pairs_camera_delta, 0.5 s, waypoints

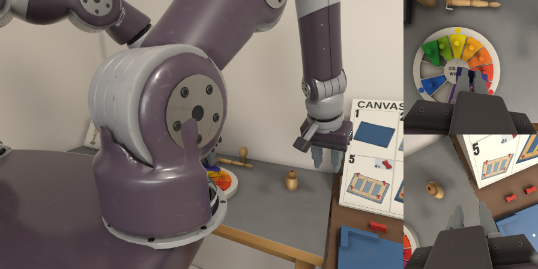R 308 70 602, 32 76 56, 73 18 -66, 31. L 23 76 741, 24 74 62, 79 22 -57, 12. Base. Camera 383, -2 -96 -29

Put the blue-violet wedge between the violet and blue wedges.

R: position x=+0 y=+0 z=+0 rotation rx=+0.0 ry=+0.0 rz=-0.1 | L: position x=-66 y=+13 z=-1 rotation rx=-0.2 ry=-34.0 rz=-8.3 grip=-12 | base forward=+0 left=+0 turn_left=+0.0
